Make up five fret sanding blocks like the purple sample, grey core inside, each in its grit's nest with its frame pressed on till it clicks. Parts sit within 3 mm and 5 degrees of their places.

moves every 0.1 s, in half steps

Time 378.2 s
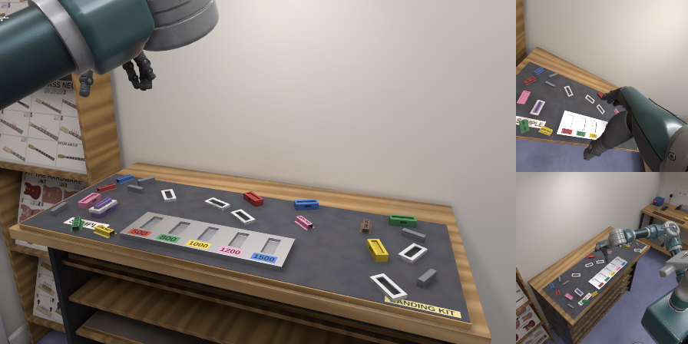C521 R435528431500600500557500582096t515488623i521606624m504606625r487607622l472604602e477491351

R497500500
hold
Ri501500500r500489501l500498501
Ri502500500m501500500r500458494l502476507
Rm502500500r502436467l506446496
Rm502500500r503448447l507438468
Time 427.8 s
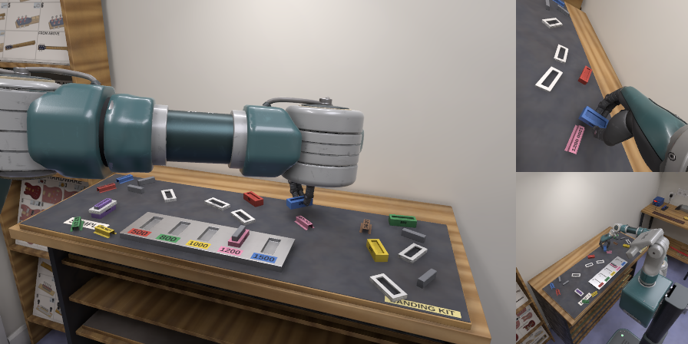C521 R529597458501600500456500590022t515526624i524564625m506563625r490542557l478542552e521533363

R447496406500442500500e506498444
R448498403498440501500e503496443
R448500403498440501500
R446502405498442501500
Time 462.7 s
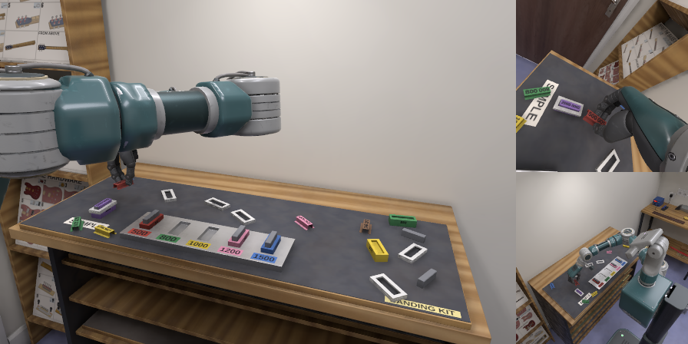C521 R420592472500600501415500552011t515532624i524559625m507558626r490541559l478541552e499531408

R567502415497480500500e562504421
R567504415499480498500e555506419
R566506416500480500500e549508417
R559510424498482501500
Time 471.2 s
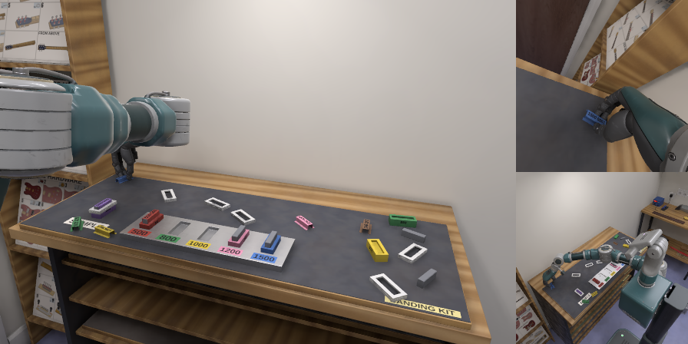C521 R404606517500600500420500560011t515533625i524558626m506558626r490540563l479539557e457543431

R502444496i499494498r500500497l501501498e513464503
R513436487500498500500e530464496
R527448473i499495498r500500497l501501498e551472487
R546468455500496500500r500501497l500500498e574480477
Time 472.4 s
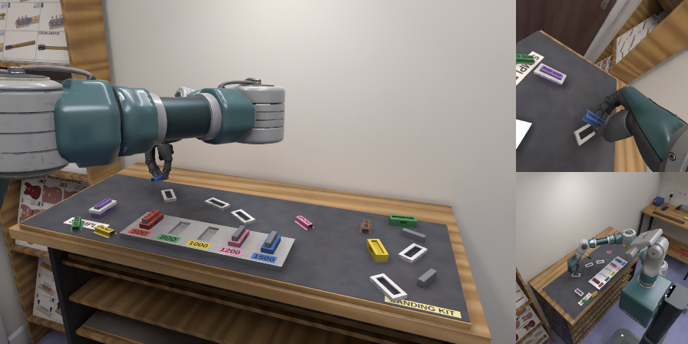C521 R441593484500600500414500551011t515532625i523558626m507558626r490541558l479540552e501534406

R582500426500492500500e558500422
R581498425500492500500
R581500425497492500500
R581500425497492500500
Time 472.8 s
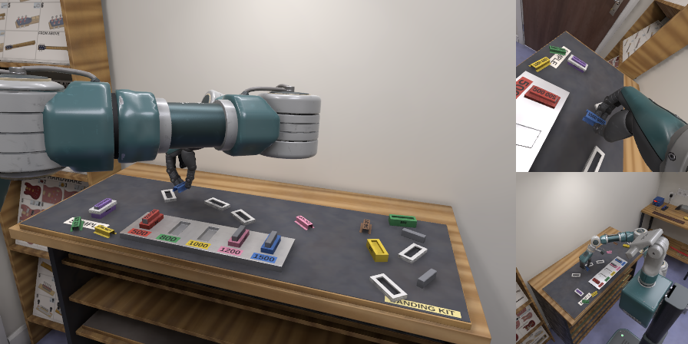C521 R458593469500600500411500546011t515532625i523558626m507558626r490541558l479540552e512534389

R581502425497492500500
R581500425500494500500e530496416
R581500425500494500500e524494419
R581500425499492498500e520494417
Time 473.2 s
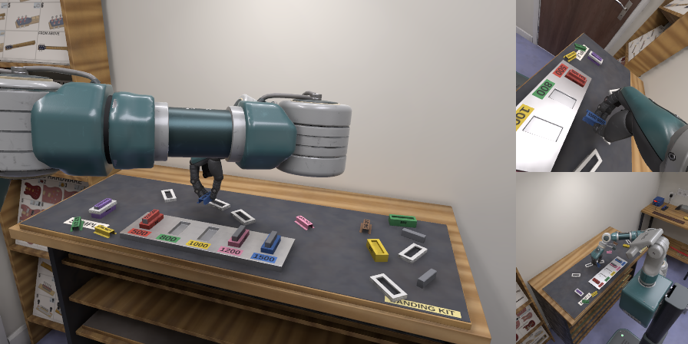C521 R476593453500600501409500542011t515532625i523558626m507558626r490541558l479540552e519533370

R581502425499492498500e514496425
R580502427500492500500e511492427
R582502426498492501500
R581504425497494500500
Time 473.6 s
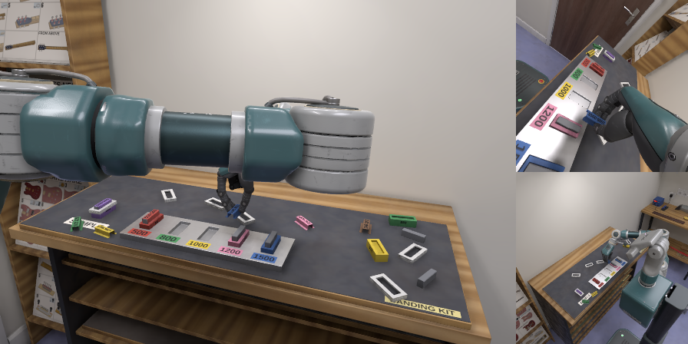C521 R493594437499600500407499536011t515532625i523558626m507558626r490541558l479540552e521532354

R579502426499494498500
R571502432499494498500
R560504444500494500500
R543510460
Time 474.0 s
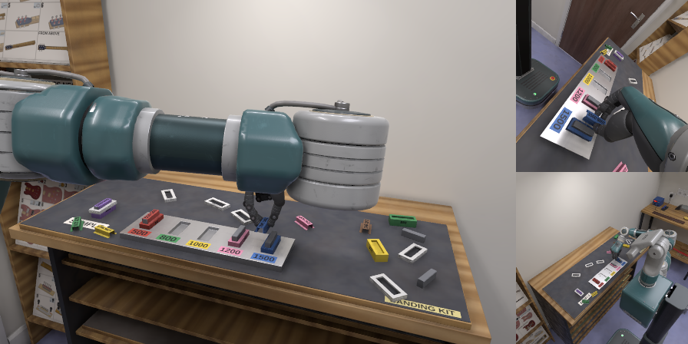C521 R508594424500600501405499533011t515532625i523558626m507558626r490541558l479540552e521531342

R525512474499498498500
R511510486
hold
hold
hold
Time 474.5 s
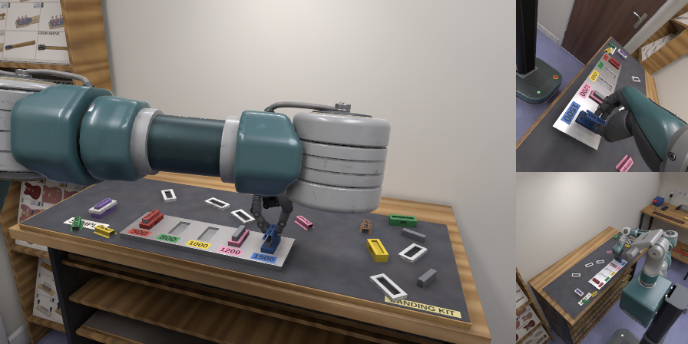C521 R510596422500600500405500532011t515532625i523558626m507558626r490541558l479540552e521531340

R497502500501500502500
R497506500
R497508500500500503500
R497510500
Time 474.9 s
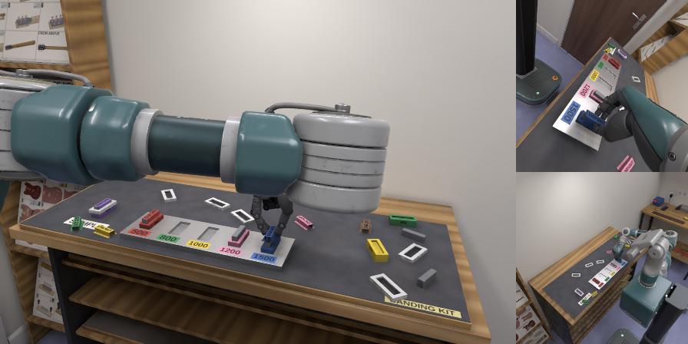C521 R510598422499600500405499532011t515532625i523558626m507558626r490541558l479540552e521531341

R497512500
R497510500
R499508498
R499506498502500499500
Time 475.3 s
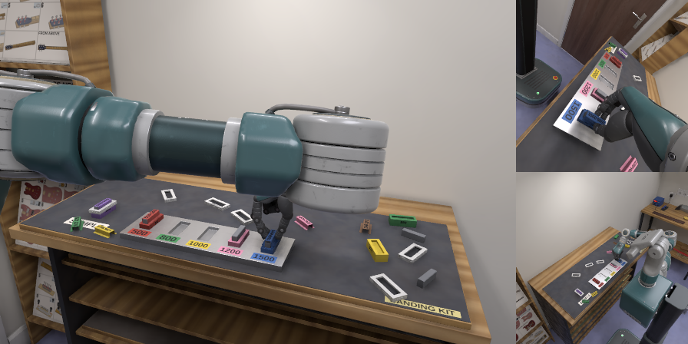C521 R510600422499600500405499532011t515532625i523558626m507558626r490541558l479540552e521531341

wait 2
R496498498
hold
Rt500507498i500497499m500498499r500501500l500501500
Rt500502500i500499500m500499500l500501500
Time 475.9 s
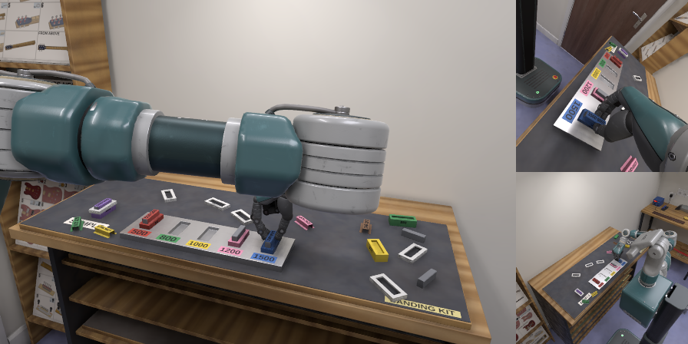C521 R510600422499600501405499532011t515532625i523558626m507558626r490542558l478541552e521532341

R497496500t500499500i500501500m500501500r500499500l500499500
Rt500499500i500501500m500501500r500499500l500499500
Rt500498500i500502500m500502500
Rt500498500i500503500m500503500
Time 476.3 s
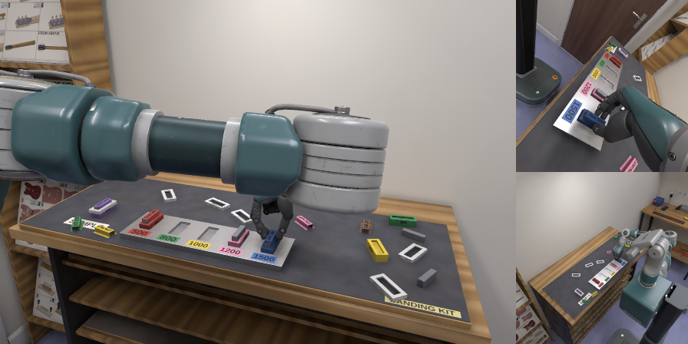C521 R510600422499600501405499532014t515530625i524559626m507560626r490541558l478540553e521531341

Rt500495500i500506500m500507500r500500501l501500501
Rt500491499i500511499m500511499r500500503
Rt501487499i500515499m500514499r500499504l501499505
Ri500513500m500512500
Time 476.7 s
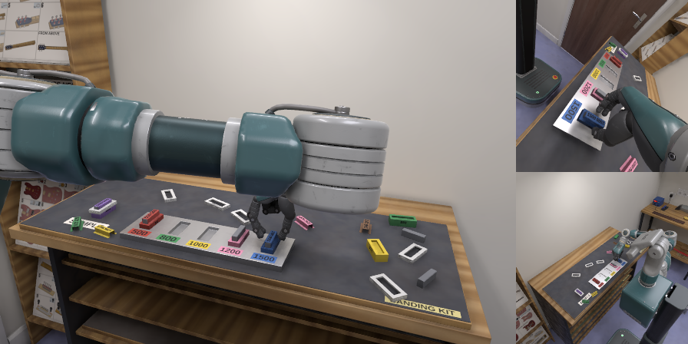C521 R510600422499600501405499532034t515522625i524570625m507571625r490541560l479540554e521531341

hold
Rt500498500r500500502l500500502
Rr500500502l500500502
Rr500500502
Rr500500502
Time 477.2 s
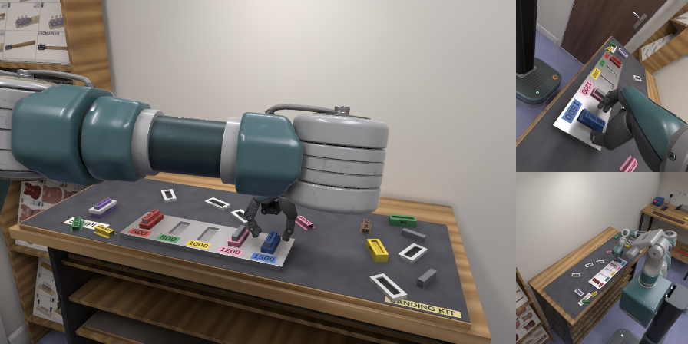C521 R510600422499600501405499532047t515516624i524578626m507578626r490540564l479539559e521531341

Rr500500502
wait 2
R497494497
R497478497499500498500
R499464498
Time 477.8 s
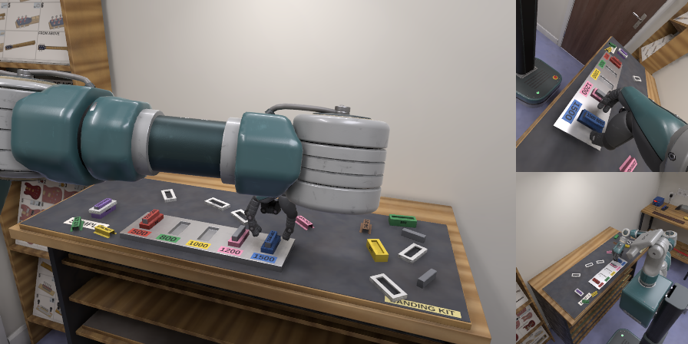C521 R510598422499600500405499532047t515516624i524578626m507578626r490540566l479539559e521531341

R507468505499496498500
R516482510499490498500
R529494517500482500500
R542496520500476500500e503504554
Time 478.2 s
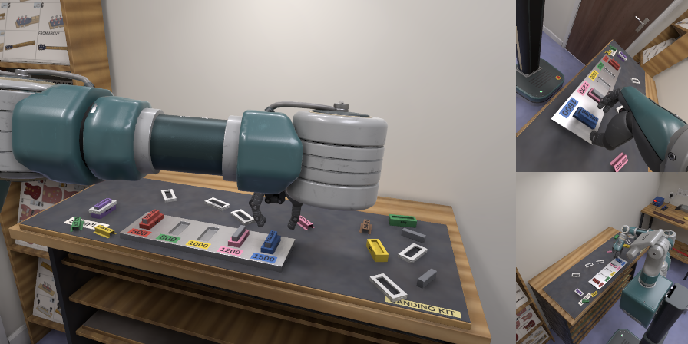C521 R514594424500600500403500526047t515516624i524578626m507578626r490540566l479539559e521531345

R549498525500472500500e501504568
R551498528502470499500
R549504525500472497500
R542508520499476498500
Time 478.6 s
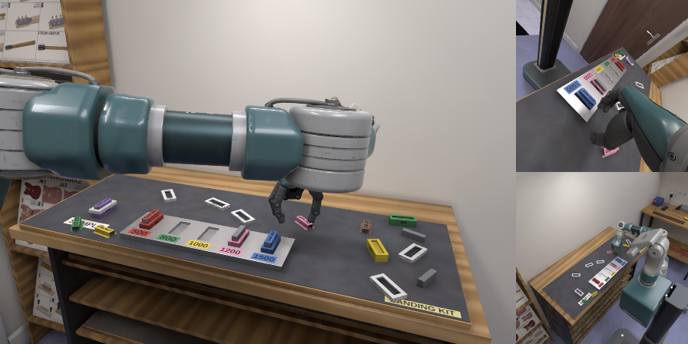C521 R525594430499600500400499505047t515516624i524578626m507578626r490540566l479539559e521533359

R528516513499484498500
R515518509500490500500
R505512503
R500504500500498497500
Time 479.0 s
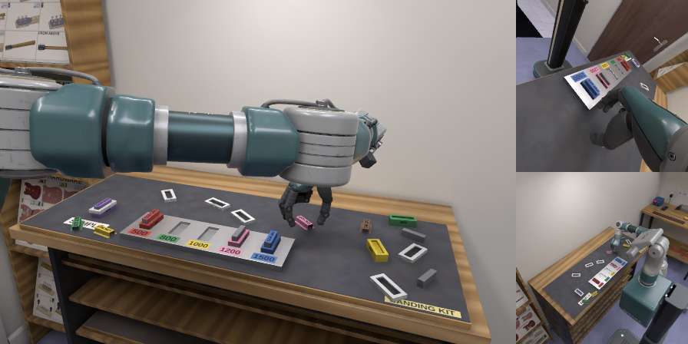C521 R530598432499600500400499497047t515516624i524578626m507578626r490540566l479539559e520535366

hold
hold
hold
B500495500
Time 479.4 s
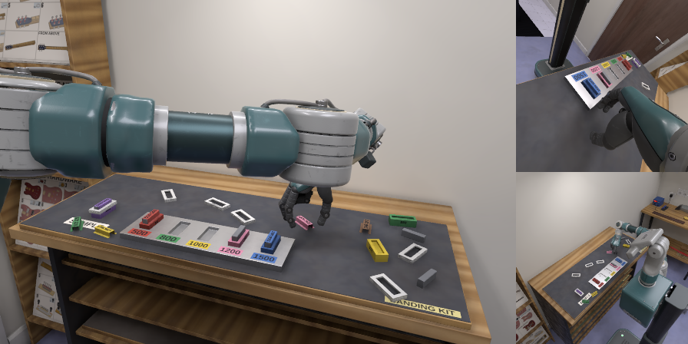C521 R530598432500600500400500496047t515516624i524578626m507578626r490540566l479539559e520534366

B500486500
B500476500
R502500496 B500467500
B500461500
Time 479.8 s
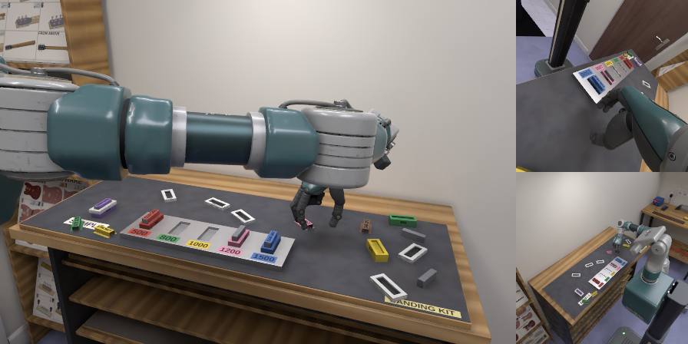C521 R538598429500600500400500497047t515516624i524578626m507578626r490540566l479539559e528535363

B500457501
B500457501
R494496499500500500500 B500458501
B500462500
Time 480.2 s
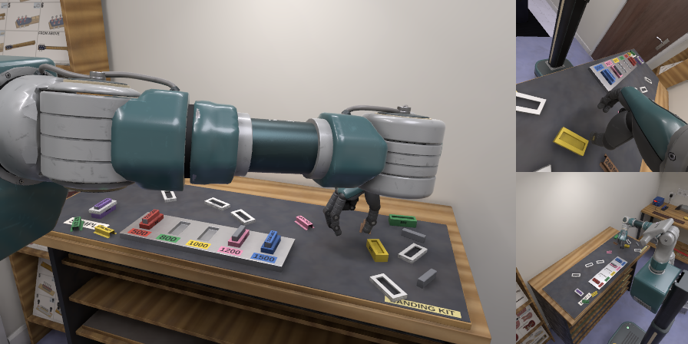C521 R555598424500600500400500496047t515516624i524578626m507578626r490540566l479539559e545534358

B500468500
B500477500
R494498499 B500487500
hold
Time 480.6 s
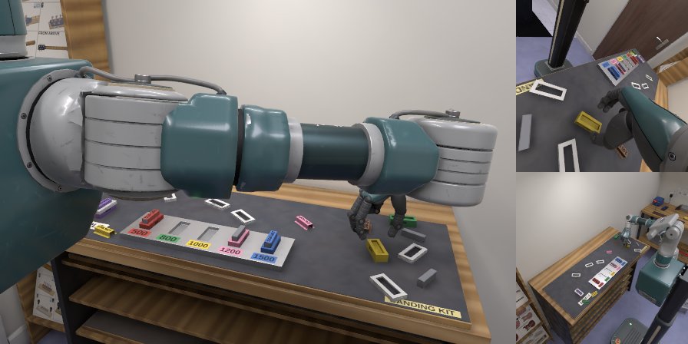C521 R565598420500600500400500496047t515516624i524578626m507578626r490540566l479539559e555534354

hold
hold
hold
hold
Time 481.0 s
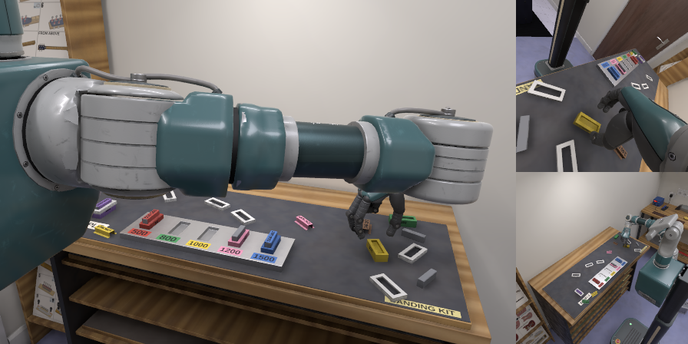C521 R564598421500600500400500496047t515516624i524578626m507578626r490540566l479539559e555534354

hold
hold
hold
R497514500t500505500i500495500m500495500
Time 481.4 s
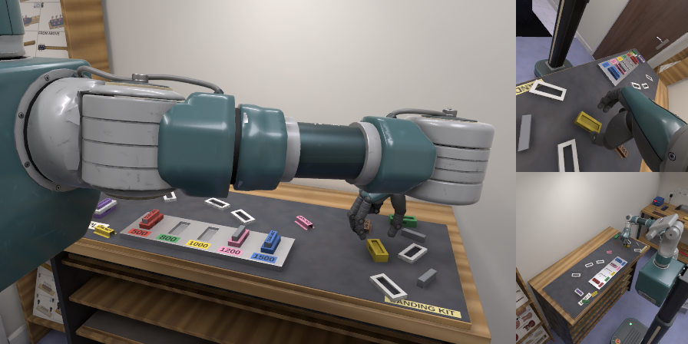C521 R564598421500600500400500496047t515516624i524578626m507578626r490540566l479539559e555534354

R498528501m500494500
R498534501t500505500i500495500m500494500
R497528500t500504500i500495500m500494500
R496518498t500504500i500495500m500494500
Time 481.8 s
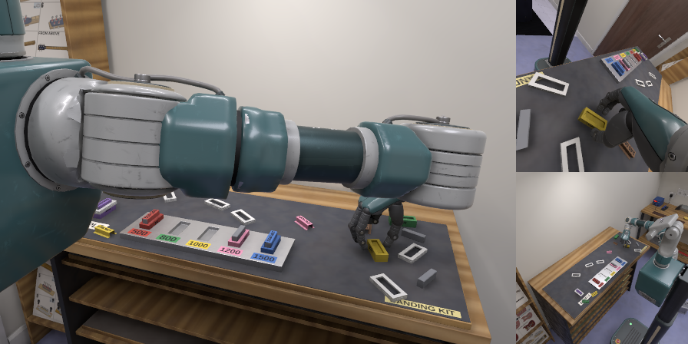C521 R565605421500600500400500496034t515522624i524571626m507570626r490540566l479539559e554537356

Rt500504500i500494500m500494500
Rt500504500i500494500m500494500
Rt500504500i500494500m500494500
Rt500504500i500494500m500494500
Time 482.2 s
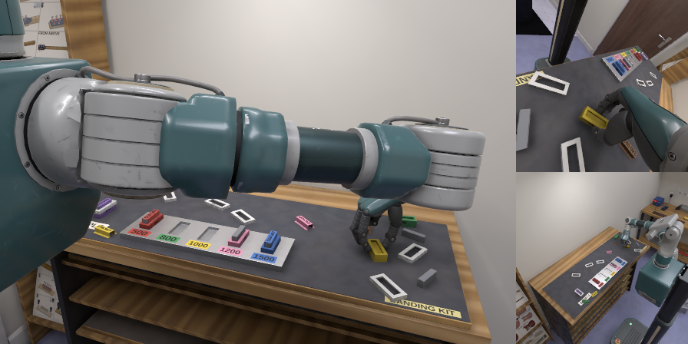C521 R565605421500600500400500496024t515525625i524564626m507563626r490540566l479539559e554537356

Rt499500500i500494500m500499499
Rt500504499i500498499m499497498
Rt500510498i499498499m499496498r500501498l500500498
R499494498t501510498r500500497l501500497
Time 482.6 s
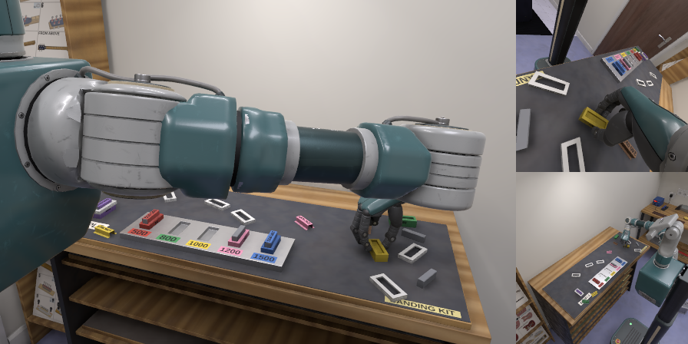C521 R565605421500600500400500496022t515525625i524563626m506562626r490540565l479539558e554537356

R499470498t501510498i499497499
R494444499m500495498r500500497l501501497
R479436499500502500500t501508498r500500497
R463446502500504500500
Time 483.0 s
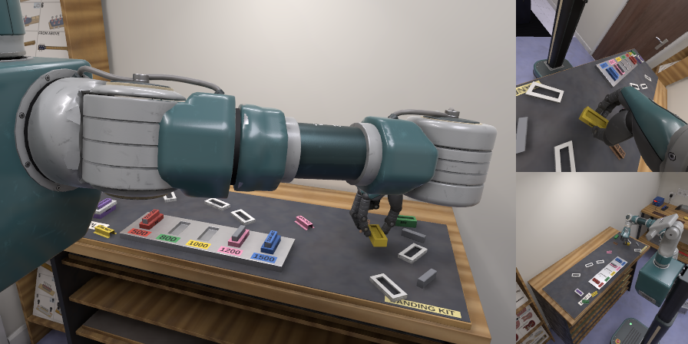C521 R562595421500600500400500497022t515526624i523563626m506562626r490540561l479540555e555535354

R440466505500506500500i500496499r500500497l500500498
R419484511500508500500e504488479
R405494513500512500500
R398494513500512500500t500508499r499501499l500501499
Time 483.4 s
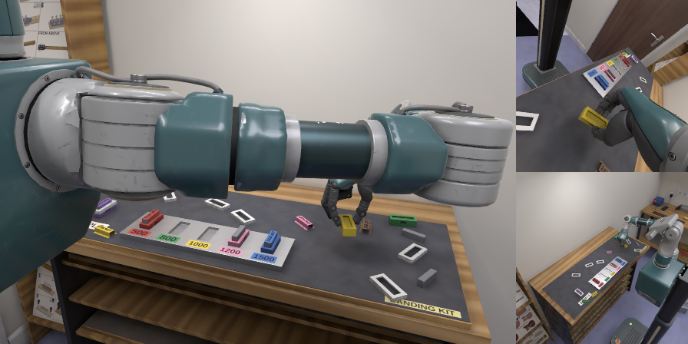C521 R546592424501600500400501504022t516526624i524563626m506562625r491540559l479540553e556532349

R394494511500512500500
R392496513501512502500
R395498513501512502500m500496499r500501499
R395498513501512502500
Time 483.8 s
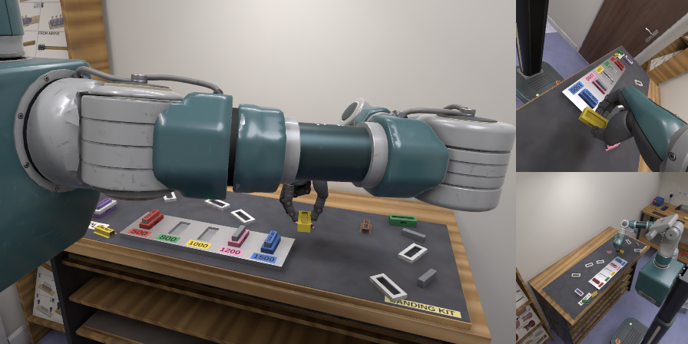C521 R524591427501600500401501512022t515525625i524563626m506562626r490541558l479541552e556533348

R393500514500512500500e498498517
R393500514500512500500e498496523
R395500513501512502500
R395502513501512502500
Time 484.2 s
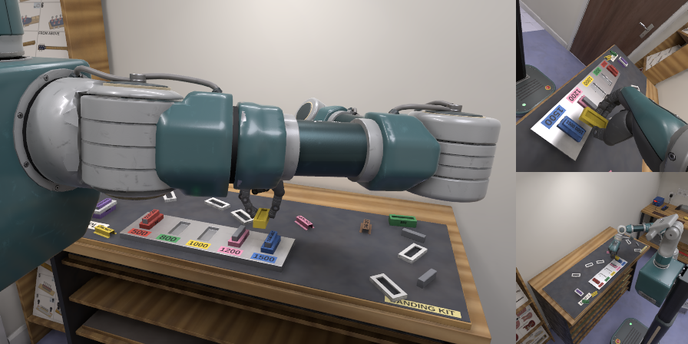C521 R503591430500600500402500521022t515526625i524563626m506563626r490541558l479541552e555533353

R396504512501512502500
R396504512500512500500
R405510510500512500500e488504546
R418518510501510502500e487504544
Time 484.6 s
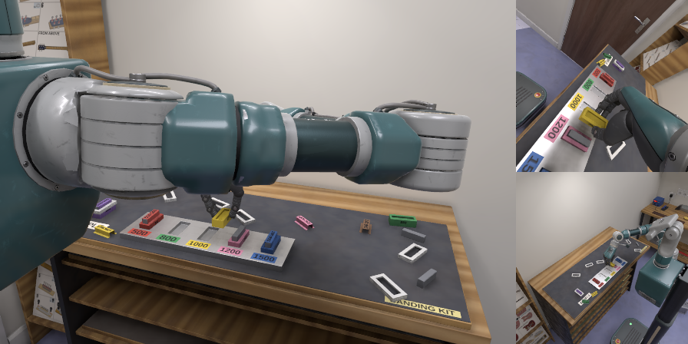C521 R483593432501600499404501529022t515526625i524563626m506563626r490542558l479541552e553534362

R441532507501506502500
R463540505501504502500
R483528501
R493510498
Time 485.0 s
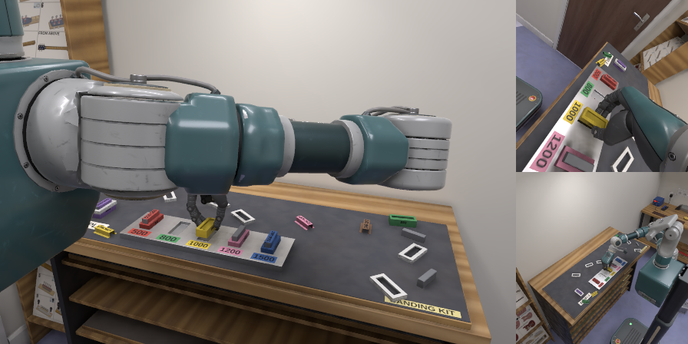C521 R476600434500600500405500532022t515526625i524563626m506563626r490542558l479541552e551537368

hold
hold
R498504501498500501500
R500508503495498504500
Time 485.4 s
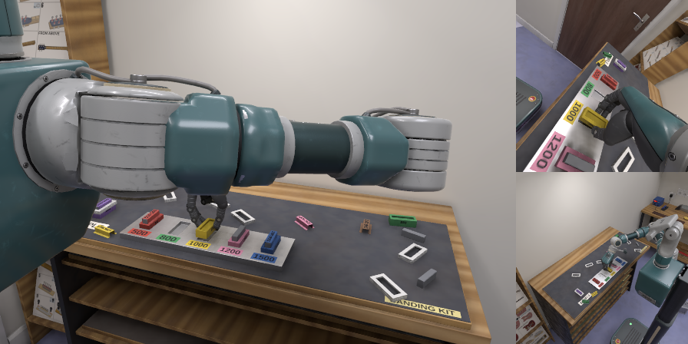C521 R476600433499600499405499532022t515526625i524563626m506563626r490542558l479541552e551537368

R500512503
R498510501
R500508503
R501504507
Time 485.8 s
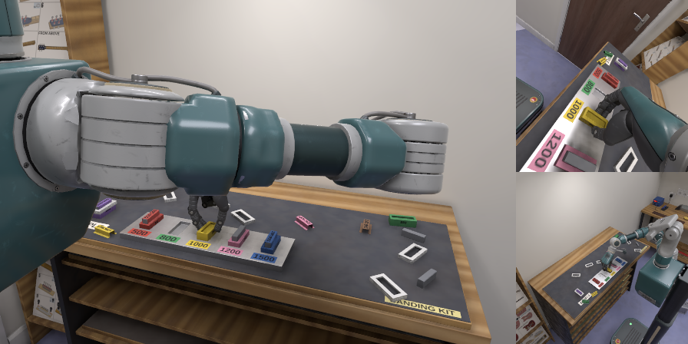C521 R476602434498600498405499531022t515526625i524563626m506563626r490542558l479541552e550539368

R500504503503500497500
R497506497507500497500
hold
R499502498504500499500
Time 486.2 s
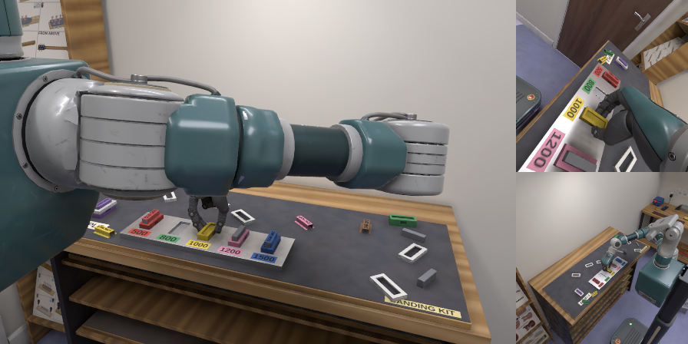C521 R476603434499600501405499531022t516526625i524563626m507563626r490542558l479541552e551539368

hold
R497502500
Rt499506498i499497499m500497499r500501500
Rt500502500i500499500m500499500r500501500
R497502497t500499500i500501500m500501500r500499500
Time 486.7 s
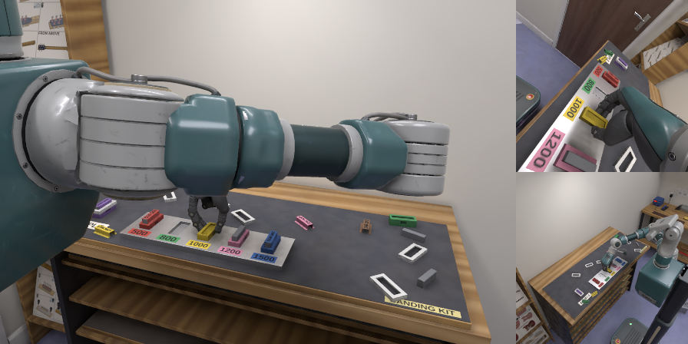C521 R476603434499600502405499531023t516525625i524563626m507563626r490542558l479541552e551539368

R497500497t500499500i500501500m500501500r500499500
Rt500498500i500502500m500502500
R497498497t500497500i500502500m500502500
R496492498t500493500i500507500m500507499r500500501l500500501
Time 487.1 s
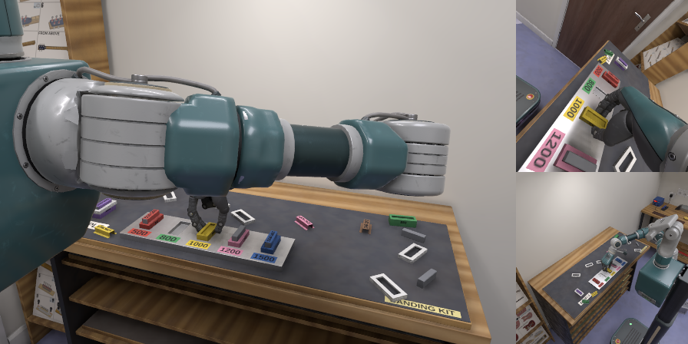C521 R476603434499600502405499531026t516524625i524565626m507565626r490541558l479541552e551539367

R497468500499500498500t500491500i500508500m500510499r500500502l500500503
R500446500497500497500t500496500m500507500r500499506l500499503
R512452496497502497500t499500500m500503500l500499503
R530476489499506498500t499503500r500500504
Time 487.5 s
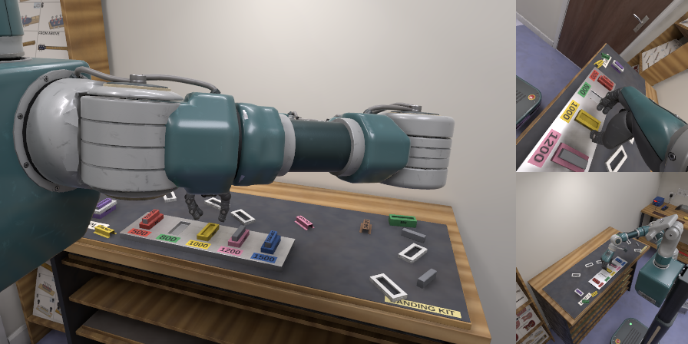C521 R477595434501600501405501531041t516518625i524573626m507574626r490540563l478540556e551536367

R555492479500510500500r500500502l500500502e517488445
R574494471500510500500r500500502e519486431
R589494467500512500500l500500502e519484418
R593496466500514500500
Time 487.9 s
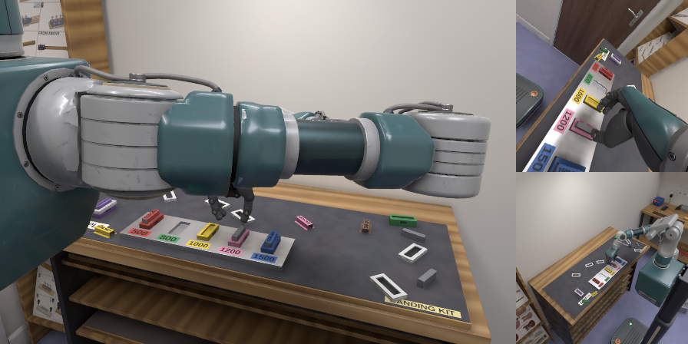C521 R492594429501600501408500538038t515520625i524573626m507573626r490540565l478540558e555533353

R598496465500516500500
R598496465499514498500
R598496465499514498500l501499501
R595498465498514501500
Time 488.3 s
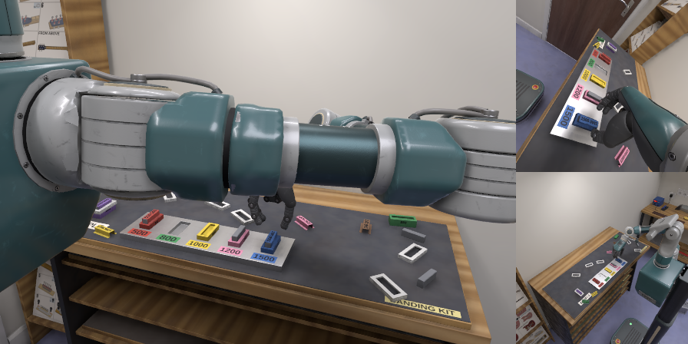C521 R513593422501600500412501548038t515520625i524573626m507573626r490540566l478540559e556531336

R596496466500514500500
R598498465499514498500
R598498465499516498500
R598498465500516500500
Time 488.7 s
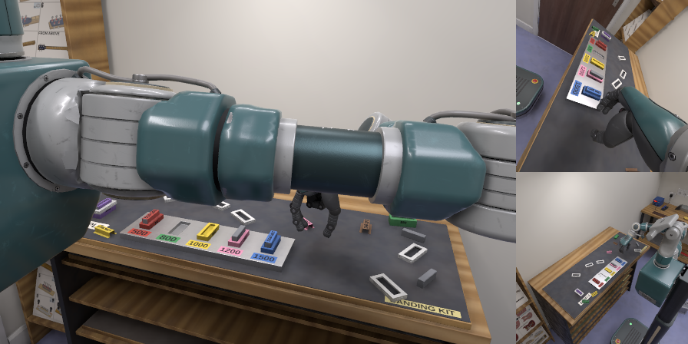C521 R534593415500600500418500557038t515520625i524573626m507573626r490540566l479539559e555529324

R598500465500514500500
R596502463499514498500
R596500466499514498500
R598500465500514500500
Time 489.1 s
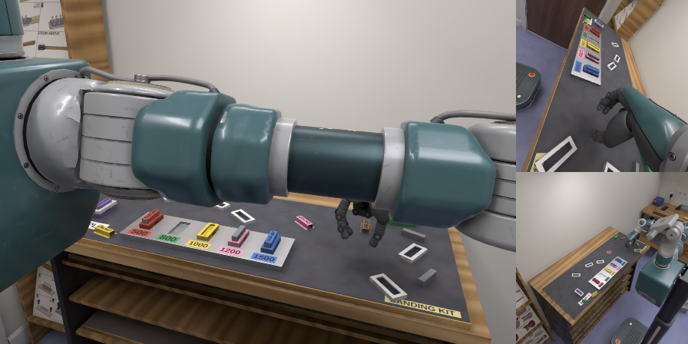C521 R555593407500600500424500565038t515520625i524573626m507573626r490540566l479539559e554528318

R598502465500514500500
R595504465500514497500
R584508468500514497500
R573516472500512500500
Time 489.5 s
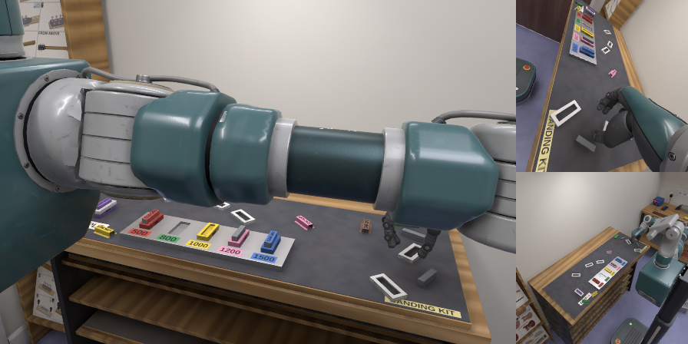C521 R575594400501600500431500573038t515520625i524573626m507573626r490540566l479539559e554527317

R552522481500508500500
R532526489
R513516494499502498500
hold
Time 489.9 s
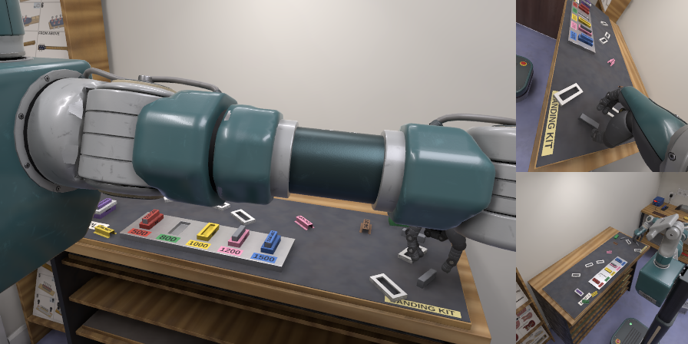C521 R584599398500600500434500575038t515520625i524573626m507573626r490540566l479539559e554529320

R496498498
R496498498
hold
hold
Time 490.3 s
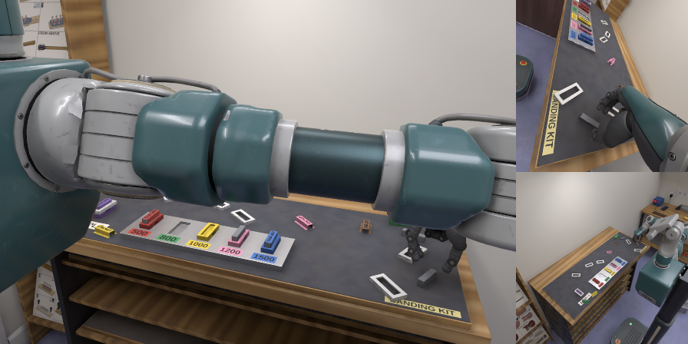C521 R584599397500600500434501575038t515520625i524573626m507573626r490540566l479539559e554529320

R496514501t500506500i500493500m500494500
R496526501502502499500
R496532501i500493500m500494500
R496526498t500505500i500493500m500494500
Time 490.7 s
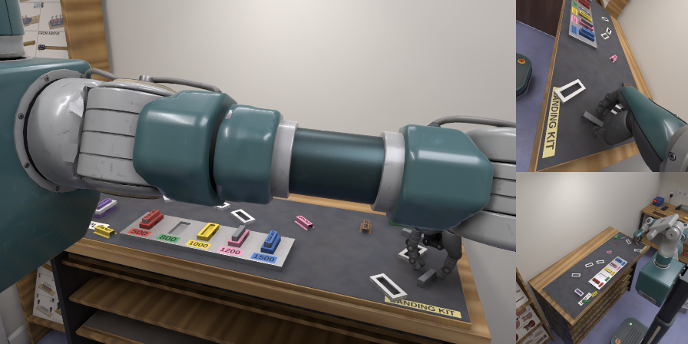C521 R583604398501600500435500576026t515526625i524566626m507567626r490540566l479539559e555529320

R496516498t500505500i500493500m500494500
R496506498500500500500t500505500i500493500m500494500
R497498500t500505500i500493500m500494500
Rt500505500i500493500m500494500
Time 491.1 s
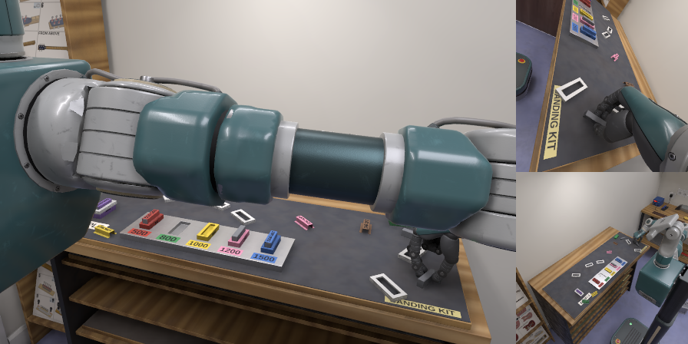C521 R583606398501600500435500576012t515532625i524558626m507560626r490540566l479539559e555530321

Rt500505500i500493500m500494500
Rt500501500i499497499m500494500
Rt500505498i499496498m499498498
Rt501510497i498495498m499497498r500500498l500500498
